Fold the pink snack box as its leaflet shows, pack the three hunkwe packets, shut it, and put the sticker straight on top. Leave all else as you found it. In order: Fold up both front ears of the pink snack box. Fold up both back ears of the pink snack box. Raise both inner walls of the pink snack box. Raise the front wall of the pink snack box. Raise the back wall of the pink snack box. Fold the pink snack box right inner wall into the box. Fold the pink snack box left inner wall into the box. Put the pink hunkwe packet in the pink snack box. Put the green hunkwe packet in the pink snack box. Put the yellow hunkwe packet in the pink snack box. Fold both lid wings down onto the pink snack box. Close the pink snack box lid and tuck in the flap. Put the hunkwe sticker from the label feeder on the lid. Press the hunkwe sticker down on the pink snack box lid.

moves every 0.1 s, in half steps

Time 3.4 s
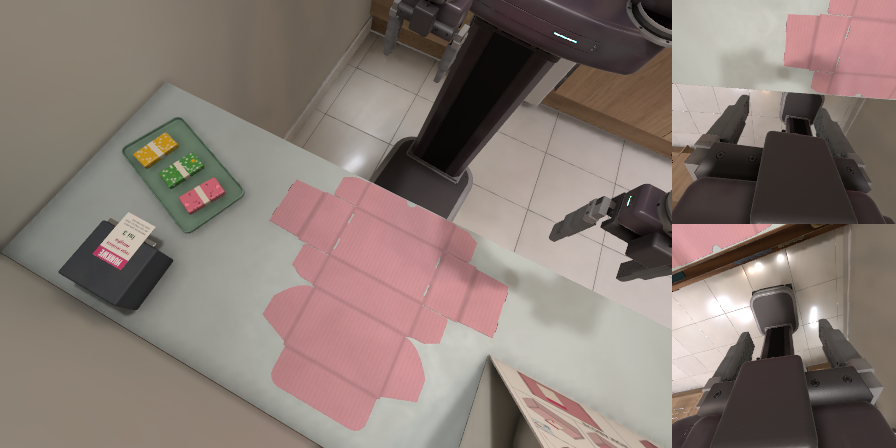C569 R544609373500600500417500556094e557491405 L601609286500600501418500557094e623506332

R501498502 L501498502
B504499502
B516496507
R498500501 B531493513
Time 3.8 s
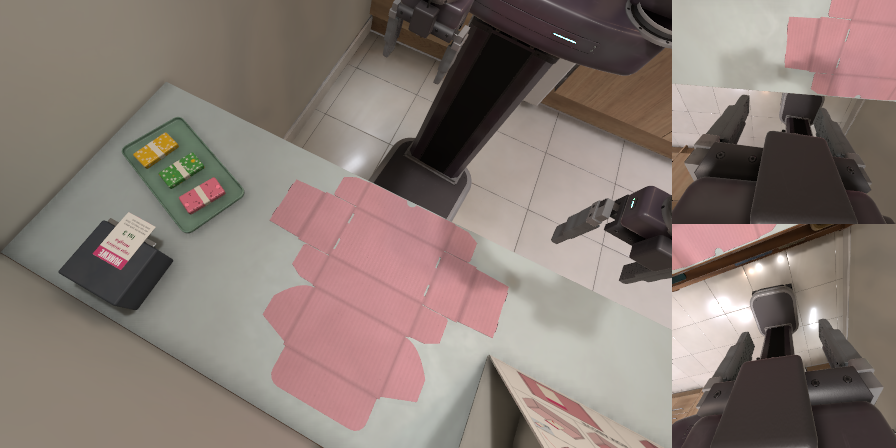C569 R543608370500600500417500555094e555491403 L601609284500600500417500556094e622506330

B544490518
B551489521
B553488522
B548489521
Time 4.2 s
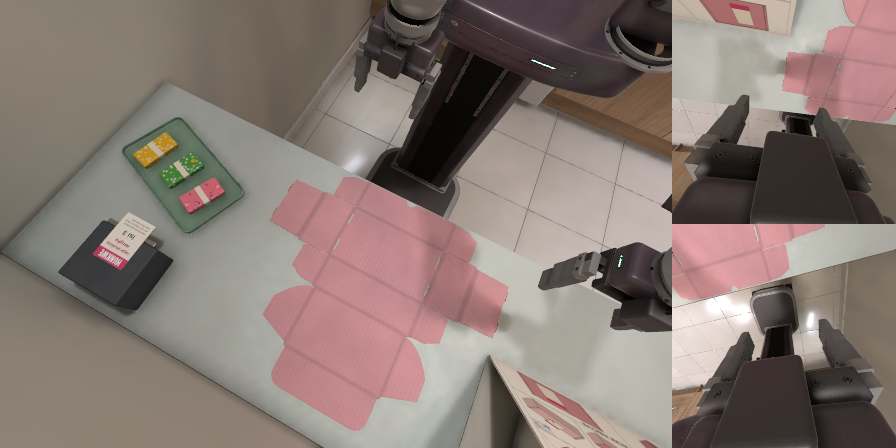C569 R529609349501600501414500550094e541491385 L592610266500600501414500550094e613506317

B538492517
B524495511
hold
hold
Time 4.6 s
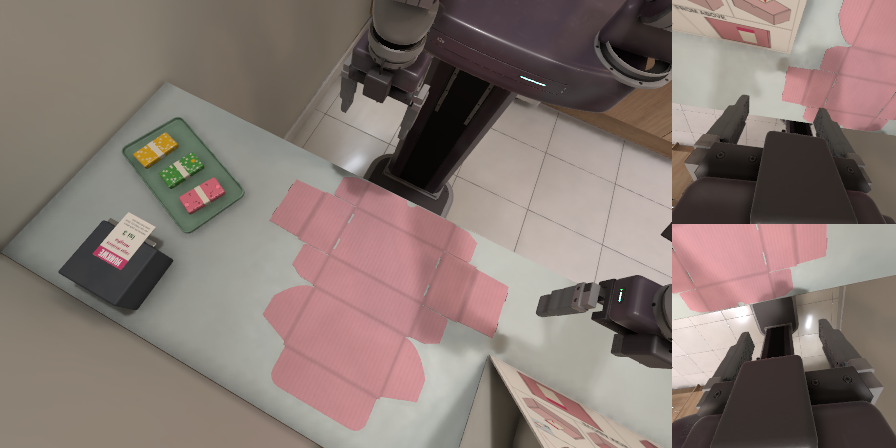C569 R525609342501600501412500548094e535491376 L590610260500600501412500548094e608505309

hold
hold
hold
hold
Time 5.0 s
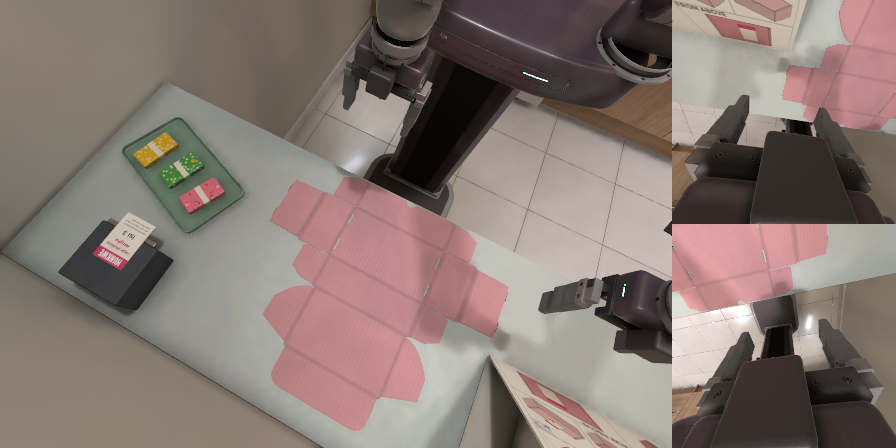C569 R526609342500600500412500548094e535491375 L590609261500600501412500548094e608506309

hold
hold
hold
R501504502 L501504502
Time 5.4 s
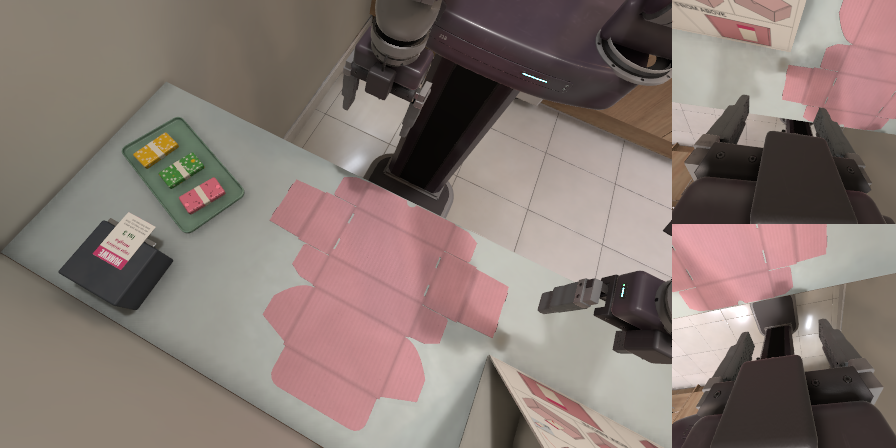C569 R526609342500600500412500548094e535491375 L590609261500600501412500548094e608506309

R500518500e499520498 L500516500e499520498
R498534501e500536500 L498532501e500536500
R499546503e499546498 L499546503e500548500
R501552502e497550490 L499554503e497550495
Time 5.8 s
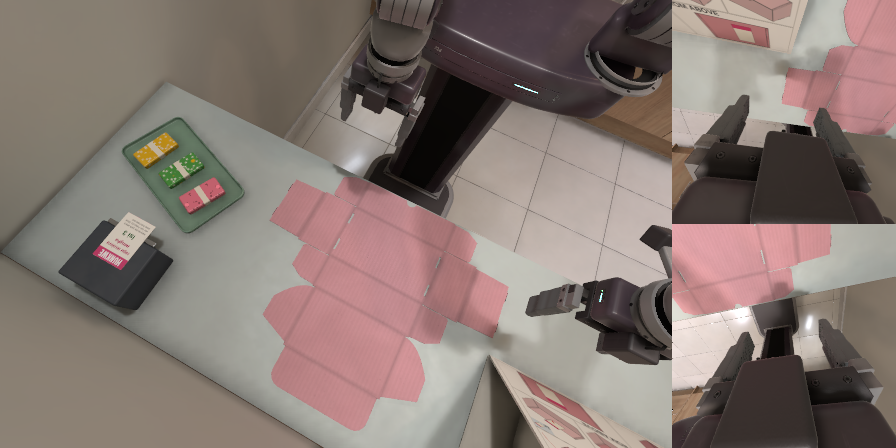C569 R526617342500600501412500548094e534497374 L590617260500600501412500548094e608512309

R501550502e499548494 L501550502e500548496
R501544502e499546498 L501544502e499546498
R499542503e500544500 L501540502e500544500
R500540504e500544500 L500540504e500544500
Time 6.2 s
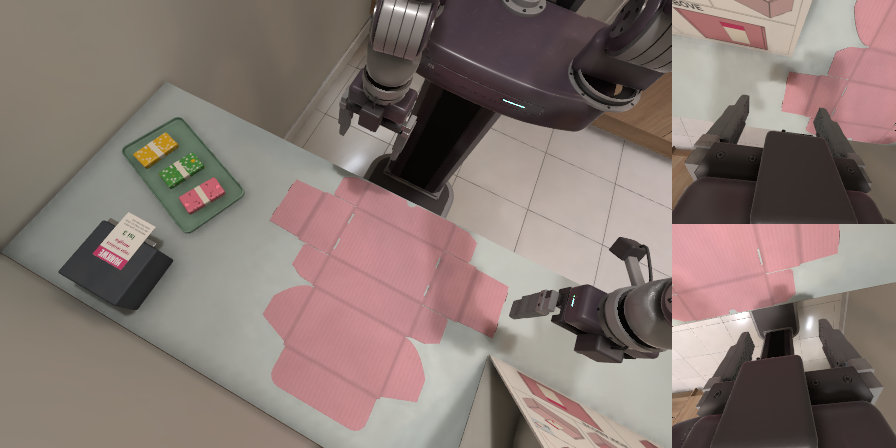C569 R526627342500600500412500548094e534507374 L590628260500600501412500548094e608522308

R499540503e500544500 L499540503e500544500
R501538502e501542502 L501538502e500542500
R501530502e502538508 L501528502e502538503
R501516502e503522510 L501514502e502522503
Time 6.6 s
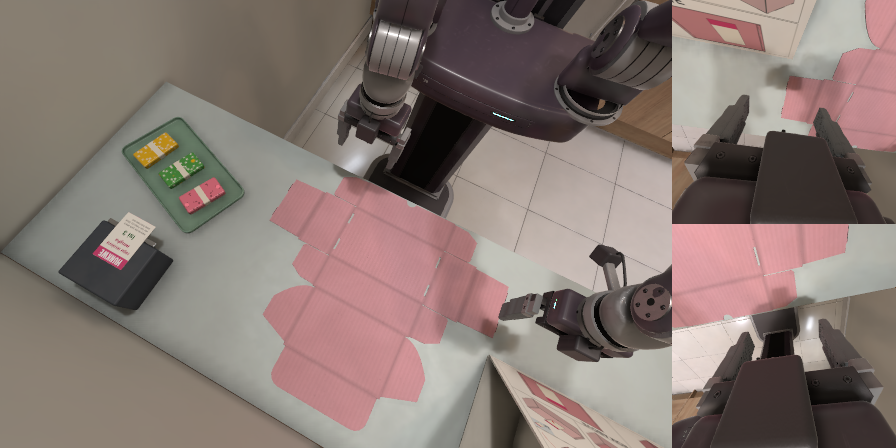C569 R526634342500600500412500548094e534516374 L590635260500600501412500548094e608531309

Le501510502
hold
hold
hold
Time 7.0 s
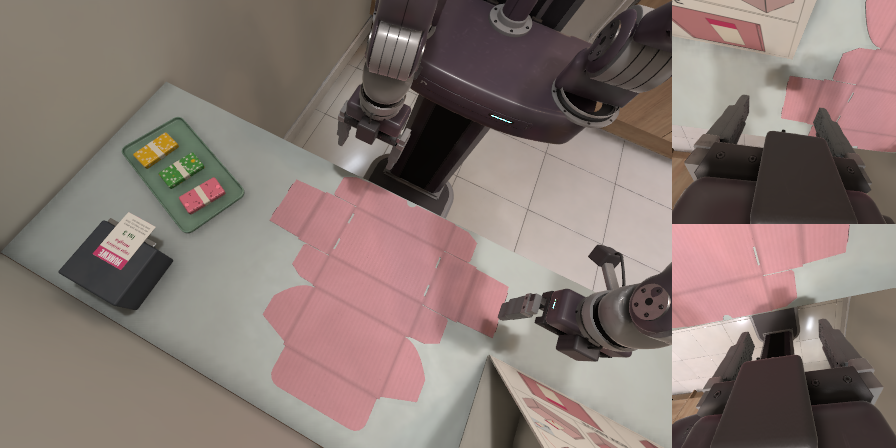C569 R526635342500600500412500548094e535517375 L590635260500600501412500548094e608532309

R484512500500500500460 L499510526500500500460
R467528498500500500460 L498520554500500500460
R450544496500500500460 L497530580500500500460
R440552495498500501460 L495534593500500500460
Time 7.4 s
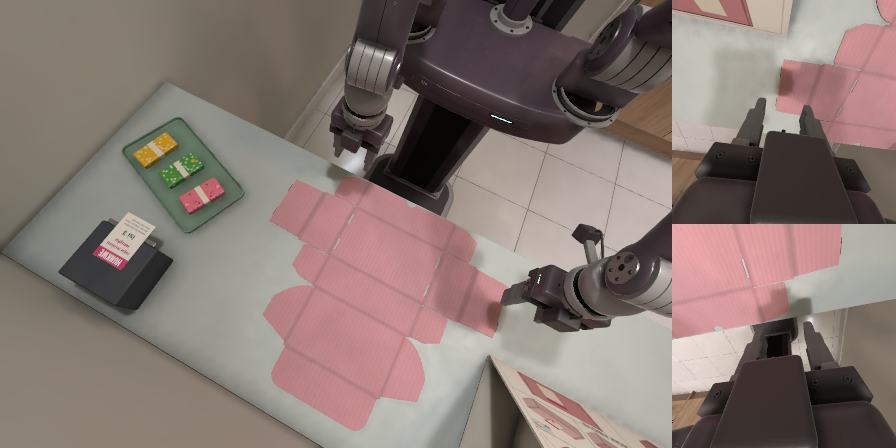C569 R518641341501600501412500548054e530521371 L590640272500600500412500548034e607530312

R436554493498498501460 L496540601500498500460
R443546493499498503460 L497540603500498500481
R466528496499500503463 L498538598
R488510500 L500532585
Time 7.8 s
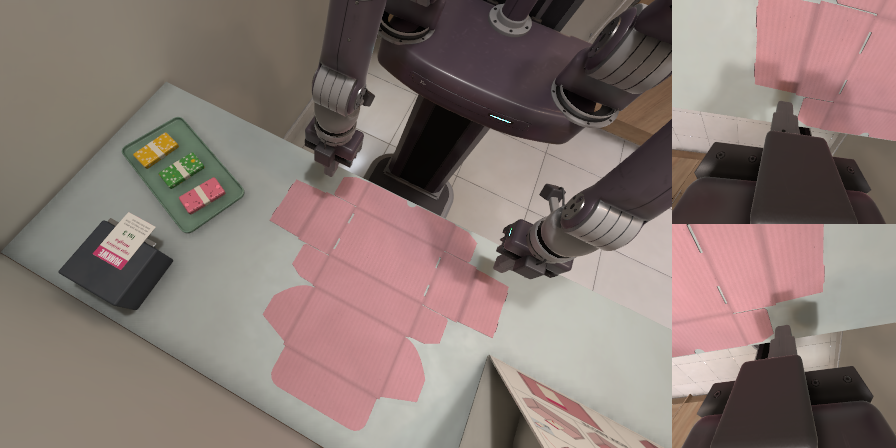C569 R509649340501600500412500548000e521528364 L589648292500600500412501547000e604528318

L500518553
R501498502
L501500502
hold
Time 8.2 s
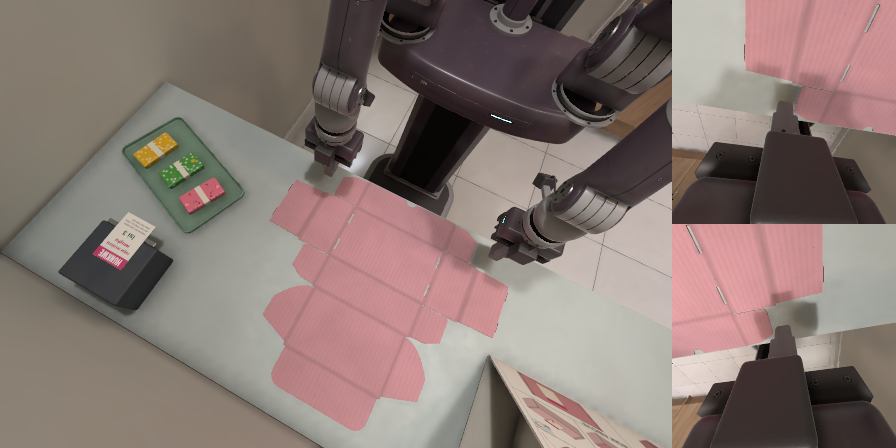C569 R509649340500600500412500548000e521528364 L589650296500600500412500547000e603528320

hold
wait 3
R501498502 L501498502
L500498504
hold
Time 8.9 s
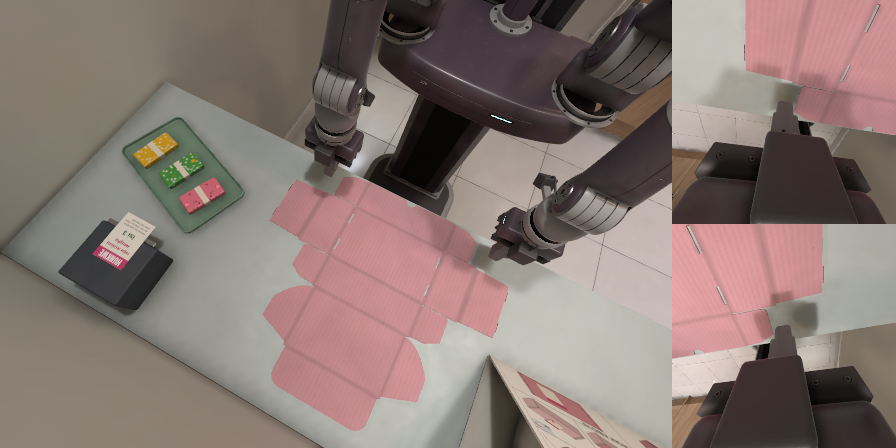C569 R509649340500600500412500548000e521528364 L589650297500600500412500547000e603528320

hold
hold
R501514502 L501514502
R501528502 L501528502
